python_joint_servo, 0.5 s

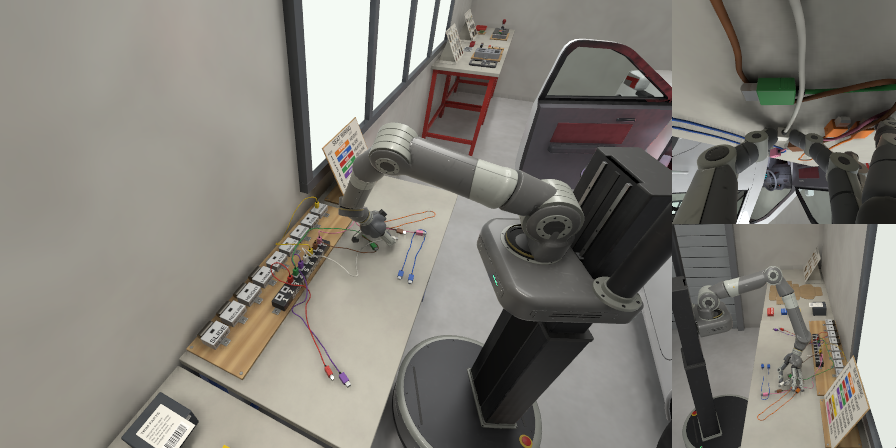R joints 11 69 -26 94 -22 52 32, 362 -369 23, -57 -28 -77, 42 -91 1, 13, tips 0 -20 175, 30 118 163, 0 16 177, -30 97 175. Torso joints 893. Base. Camera 528 639 951, 4 -76 -65, -100 -4 -1
arm.servo_j([0.200, 1.205, -0.463, 1.649, -0.392, 0.907, 0.556])
arm.gripper.move(0.013)
arm.move_thumb(0.000, -0.020, 0.175)
arm.move_index(0.030, 0.118, 0.163)
arm.move_middle(0.000, 0.016, 0.177)
arm.move_ring(-0.030, 0.097, 0.175)
torso.move(0.893)
base.move(0.000, 0.000, 0.000)

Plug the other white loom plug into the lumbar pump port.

arm.servo_j([0.197, 1.012, -0.507, 1.775, -0.380, 1.046, 0.518])
arm.gripper.move(0.000)
arm.move_thumb(0.000, -0.014, 0.173)
arm.move_index(0.030, 0.102, 0.174)
arm.move_middle(0.000, 0.007, 0.174)
arm.move_ring(-0.030, 0.094, 0.177)
